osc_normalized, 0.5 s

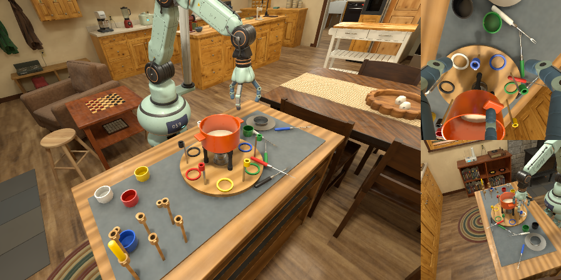R 458 125 247, 4 0 -100, 100 -8 4, 110, tips 0 -68 147, 53 31 147, -52 30 147. Base. Camera 973 -476 639, -62 49 -61, 65 75 -6

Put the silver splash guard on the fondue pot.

[-0.155, 0.631, -0.369, -0.005, 0.020, 0.024, -0.08, 0.000, 0.090, 0.001, -0.112, -0.063, -0.014, 0.114, -0.065, -0.013, 0.000, 0.000, 0.000]
